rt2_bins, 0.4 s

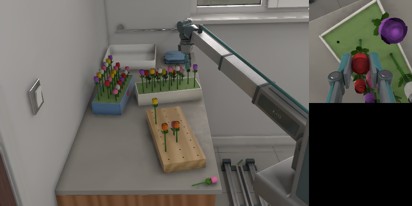R 933 -11 187, -8 -6 -100, -64 76 1, 25. Base. Camera -567 1048 983, 76 -42 -49, -50 -87 -3

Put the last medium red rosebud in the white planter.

0 128 128 118 128 128 128 196 128 128 128
